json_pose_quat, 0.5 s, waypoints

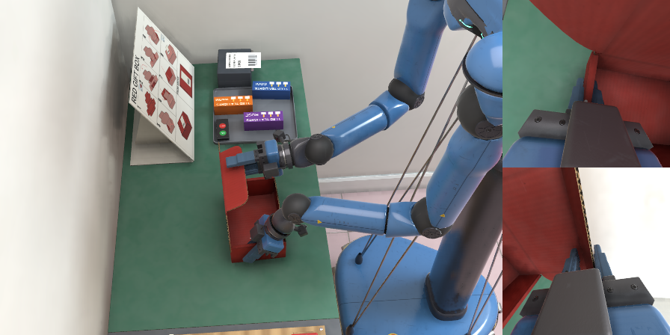R 573 -8 226, 99 5 -15, 15 1 99, 30. L 544 132 26, 55 4 -83, 6 -100 0, 13. Base. Camera 549 1071 1529, -1 -64 -77, -100 5 -3
{"right": {"position": [0.573, -0.008, 0.226], "rotation": [0.448, 0.521, 0.552, 0.472], "gripper": 0.030}, "left": {"position": [0.544, 0.132, 0.026], "rotation": [0.010, -0.957, -0.029, -0.289], "gripper": 0.013}, "base": [0.000, 0.000, 0.000]}

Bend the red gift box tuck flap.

{"right": {"position": [0.540, -0.008, 0.264], "rotation": [0.336, 0.595, 0.635, 0.359]}, "left": {"position": [0.542, 0.133, 0.020], "rotation": [0.010, -0.956, -0.030, -0.292], "gripper": 0.000}}
